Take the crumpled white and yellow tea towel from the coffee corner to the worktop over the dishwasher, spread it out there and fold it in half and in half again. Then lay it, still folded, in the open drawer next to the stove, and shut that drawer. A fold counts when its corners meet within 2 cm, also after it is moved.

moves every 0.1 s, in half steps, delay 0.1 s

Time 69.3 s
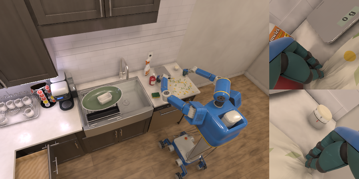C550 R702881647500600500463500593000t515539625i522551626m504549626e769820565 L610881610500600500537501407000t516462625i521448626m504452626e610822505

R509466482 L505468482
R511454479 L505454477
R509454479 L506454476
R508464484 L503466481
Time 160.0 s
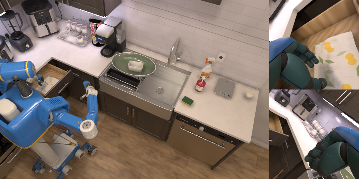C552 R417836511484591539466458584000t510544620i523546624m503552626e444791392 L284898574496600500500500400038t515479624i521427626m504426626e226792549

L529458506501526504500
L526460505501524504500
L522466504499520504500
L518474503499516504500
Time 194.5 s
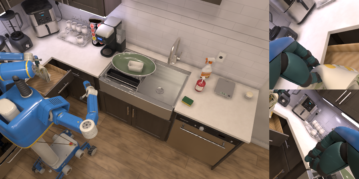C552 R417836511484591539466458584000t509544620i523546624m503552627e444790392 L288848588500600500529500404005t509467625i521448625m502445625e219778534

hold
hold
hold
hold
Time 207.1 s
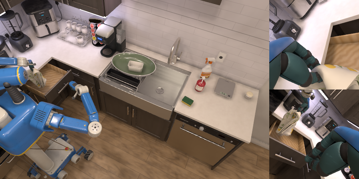C552 R386841513472591531439458567000t509543620i523546624m503551627e447826409 L279848575500600500530500404005t510467625i521448625m508445626e211778520

hold
hold
hold
hold
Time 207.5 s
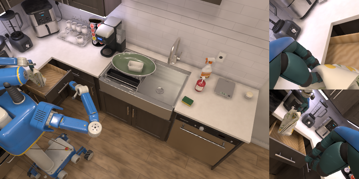C552 R386841513472591531439458567000t509543620i523546624m503551626e447826409 L279848575500600500530500404005t510467625i521448625m508445626e211778520

hold
hold
hold
hold
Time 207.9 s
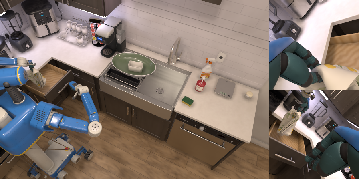C552 R386841513472591531439458567000t509543620i523546624m503551626e447826409 L279848575500600500530500404005t510467625i521448625m508445626e211778520

Rm500498499
hold
hold
hold
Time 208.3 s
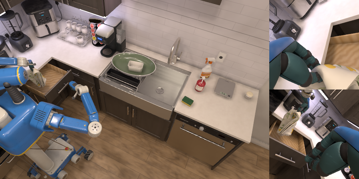C552 R386841513472591531439458567000t509543620i523546624m503551626e447826409 L279848575500600500530500404005t510467625i521448625m508445626e211778520

hold
hold
hold
hold
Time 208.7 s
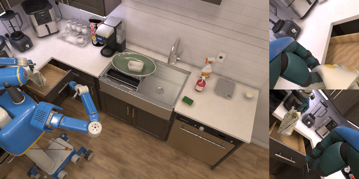C552 R386841513472591531439458567000t509543620i523546624m503551626e447826409 L279848575500600500530500404005t510467625i521448625m508445626e211778520

hold
hold
hold
hold
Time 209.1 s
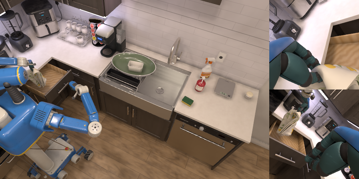C552 R386841513472591531439458567000t509543620i523546624m503551626e447826409 L279848575500600500530500404005t510467625i521448625m508445626e211778520

hold
hold
hold
hold
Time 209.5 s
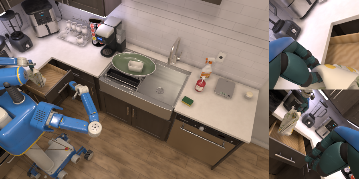C552 R386841513472591531439458567000t509543620i523546624m503551626e447826409 L279848575500600500530500404005t510467625i521448625m508445626e211778520

Rt499499500
hold
hold
Ri499500500
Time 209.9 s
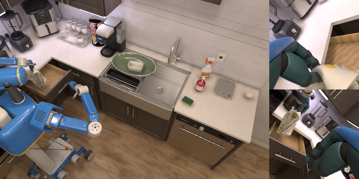C552 R386841513472591531439458567000t509543620i523546624m503551626e447826409 L279848575500600500530500404005t510467625i521448625m508445626e211778520

hold
hold
hold
hold
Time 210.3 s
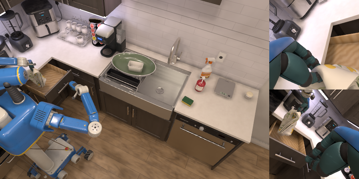C552 R386841513472591531439458567000t509543620i522546624m503551626e447826409 L279848575500600500530500404005t510467625i521448625m508445626e211778520

hold
hold
hold
hold
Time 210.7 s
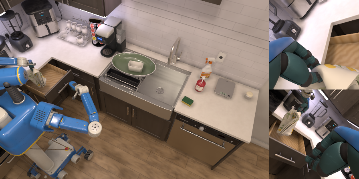C552 R386841513472591531439458567000t509543620i522546624m503551626e447826409 L279848575500600500530500404005t510467625i521448625m508445626e211778520

Rt499500500
hold
hold
hold
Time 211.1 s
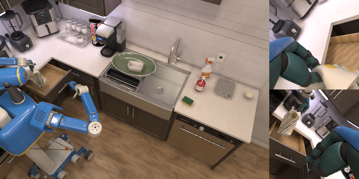C552 R386841513472591531439458567000t509543620i522546624m503551626e447826409 L279848575500600500530500404005t510467625i521448625m508445626e211778520

Rm501498499 L505518495500496500500
L512540490500492500500
L518560489500488500500
L518568491500488500500
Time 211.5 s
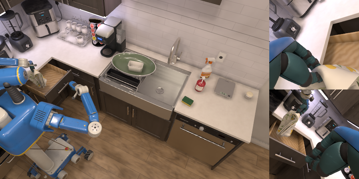C552 R386841512472591531439458567000t509543620i522546624m503552626e447826409 L280852574500600500532500405005t510467625i521448625m508445626e212779523

L514572498500488500500
L507566509500490500500
L496554524
L487544535500498500500
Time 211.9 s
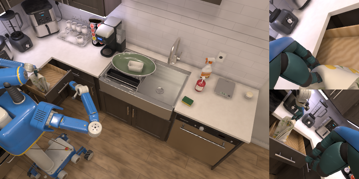C552 R386841513472591531439458567000t509543620i522546624m503552626e447825409 L283867574500600500540500408005t510467625i521449625m508445626e217785533

L482536540
L484532544
L488534547500502500500
L496536551500504500500
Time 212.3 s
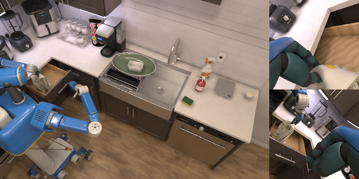C552 R386841512472591531439458567000t509543620i522546624m503552626e447825409 L280875582500600500541500409005t510467625i521449625m508445626e219789536

L507536554502506499500
L517536558502506499500
L520540557500508500500e535528536
Rt499499500 L524542554500508500500e537528535
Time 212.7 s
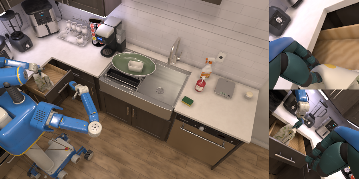C552 R386841512472591531439458567000t509543620i522546624m503552626e447825409 L281883594500600500538500407005t510467625i521449625m508445626e223794541

L525542551502510499500e538530533
L526546549502510499500
L526548547502510499500
L525550543500512500500
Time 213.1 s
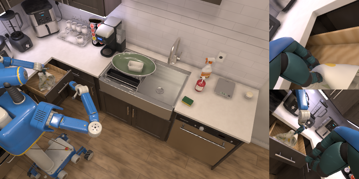C552 R386841513472591531439458567000t509543620i522546624m503551626e447826409 L286893605500600500532500405005t510467625i521448625m508445626e231800548

L524550539500512500500
L523552535500512500500
L520552532501512498500
L518550528501512498500
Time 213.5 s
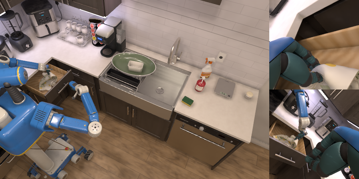C552 R386841513472591531439458567000t509543620i522546624m503551626e447826409 L291904613499600499524500403005t511467625i521448625m508445626e238808552

L518548526502510499500
L517548524502510499500
L516544520500510500500
L513536517500510500500e531526508
